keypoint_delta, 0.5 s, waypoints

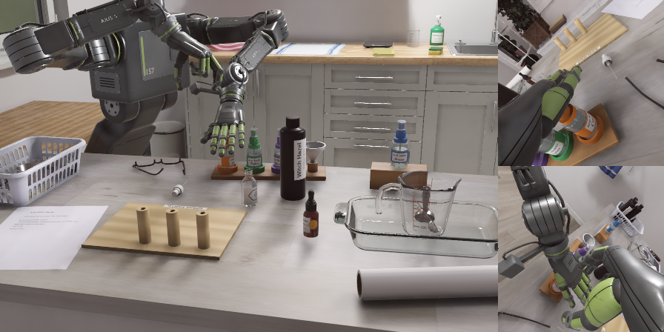R -137 280 1450, -1 100 0, 100 1 1, 70, tips 15 4 124, 24 90 125, 6 89 125, -10 40 66, -21 39 59. L -77 460 1434, 0 99 -16, 10 16 98, 29, tips 56 -104 74, 27 -143 97, 5 -153 102, -17 -145 97, -40 -122 85. Base. Camera 512, -1 32 95, 100 3 0

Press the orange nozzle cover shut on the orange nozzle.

R500500501495499500504499500t500500500i500501500m501501500r500500500l500500500 L500498500498498500499501508t501500500i500501501m500500500r500500501 B501500500
